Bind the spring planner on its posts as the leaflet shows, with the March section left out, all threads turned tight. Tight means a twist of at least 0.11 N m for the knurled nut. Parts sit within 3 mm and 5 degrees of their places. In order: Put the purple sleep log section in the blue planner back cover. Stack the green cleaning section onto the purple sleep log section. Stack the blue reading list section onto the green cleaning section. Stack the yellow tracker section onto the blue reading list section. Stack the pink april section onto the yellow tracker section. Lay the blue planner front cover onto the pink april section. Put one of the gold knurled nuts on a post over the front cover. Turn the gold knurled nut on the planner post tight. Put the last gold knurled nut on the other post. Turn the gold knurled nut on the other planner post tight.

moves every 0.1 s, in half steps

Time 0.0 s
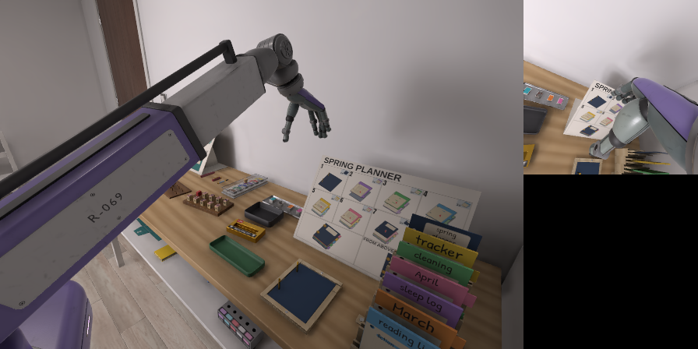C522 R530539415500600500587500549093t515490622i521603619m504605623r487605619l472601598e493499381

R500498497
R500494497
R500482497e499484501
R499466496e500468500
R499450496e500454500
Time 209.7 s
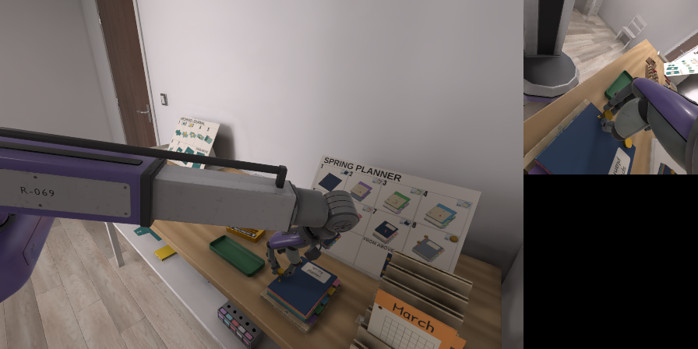C522 R512613363500600501416500554013t514533622i523561622m506561623r492528565l483531556e513558348

R495510491
R497506497
R499504499
R499504499
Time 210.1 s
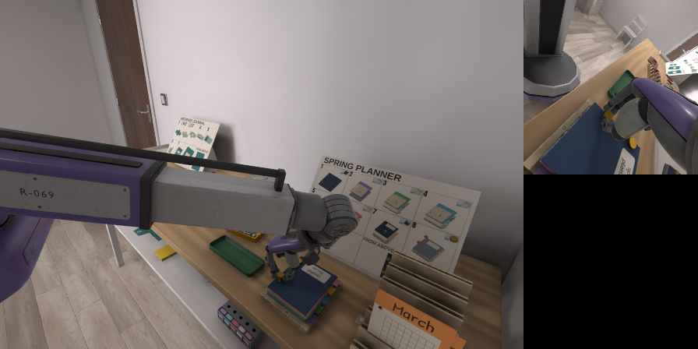C522 R512614362501600500416501554013t514533622i523561622m506561623r492528565l483531556e513559348

R499504499
R500504500
R500504500
Rt501513496
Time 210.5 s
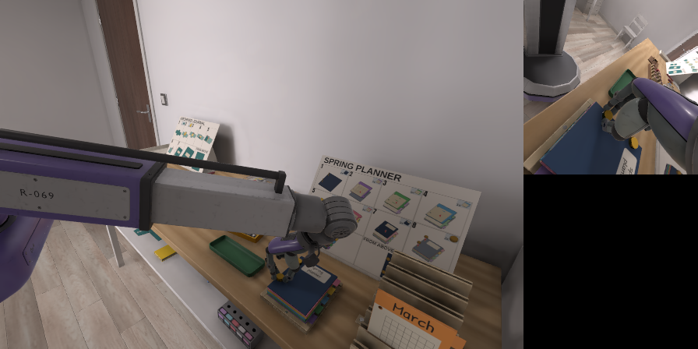C522 R512615362500600500416501554013t514533622i523561622m506561623r492528565l483531556e513560348

hold
hold
R499500499500528500500t501515494i499494498m499489495
R499500499500560500500t501516494
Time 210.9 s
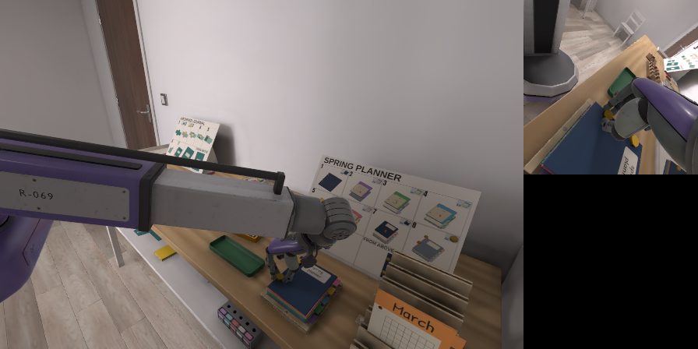C522 R512616362500600500422501562012t514533622i523561622m506561623r492528565l483531556e512560347

R499500499500594500500i499493498
R499500499500614500500
R497500500501626499500
R499500501501630499500
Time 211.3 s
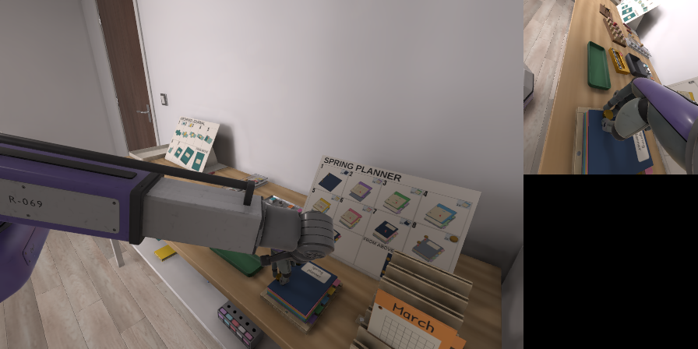C522 R512616362500600499483501599011t514534622i524560622m505559622r492528565l483531556e499560336

R499498501501630499500
R499500501500628497500
R499500501500630497500
R500500500500628497500
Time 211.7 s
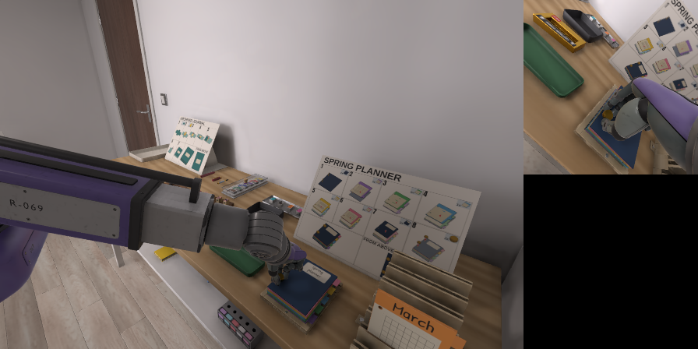C522 R512616362499600499562501578011t514533622i524560622m505559622r492528565l483531556e477559336

R500498500500620497500
R500498500499608496500
R500498500497602497500
R500500500497600497500
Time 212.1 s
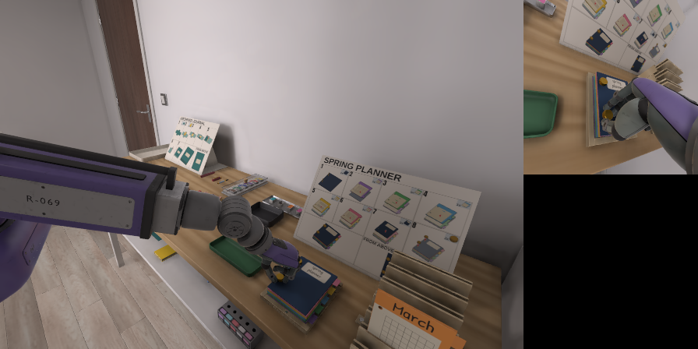C522 R512616362499600500598501518011t514534622i524560622m505559622r492528565l483531556e463558348

R501500501499600499500t503516494m501492497
R500500500499608499500
R501498499499618499500
R501498499496626498500
